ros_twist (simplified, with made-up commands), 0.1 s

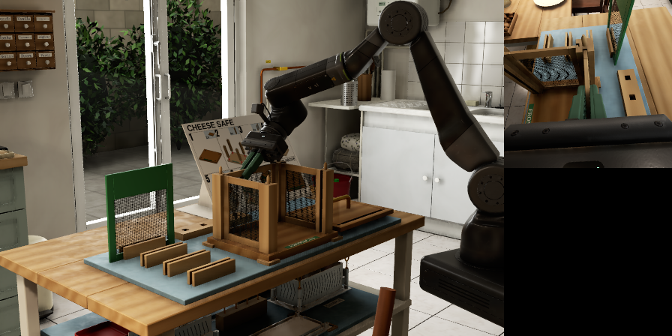R 464 444 180, -22 73 -64, 96 29 0, 6. Base. Camera -988 1237 535, 85 -48 -20, -49 -87 0

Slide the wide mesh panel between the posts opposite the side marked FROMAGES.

twist: {linear: {x: -0.010, y: -0.003, z: -0.001}, angular: {x: 0.06, y: -0.01, z: 0.00}}
gripper: {position: 0.026}
cmd_vel: {linear: {x: 0.000, y: 0.000}, angular: {z: 0.00}}
